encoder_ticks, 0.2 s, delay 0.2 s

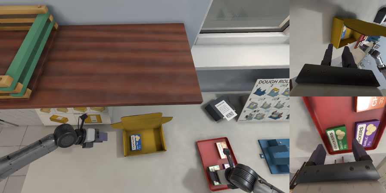R joints -28 68 -29 123 34 -60 42, 181 -380 70, 0 1 -100, 13 -99 0, 75. L joints 20 62 -58 118 77 -43 45, 344 210 158, 8 -64 -77, 10 -76 64, 28. Torso joints 517. Base. Head 0 63. Camera 223 0 846, 45 0 -89, 0 -100 0
1726,2818,1723,3452,2436,1360,2522,75,2274,2753,1387,3394,2922,1559,2557,28,517,0,0,2048,2049,2765

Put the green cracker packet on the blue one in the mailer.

1739,2790,1708,3419,2425,1366,2500,75,2274,2753,1387,3394,2922,1559,2557,28,517,0,0,2048,2048,2765
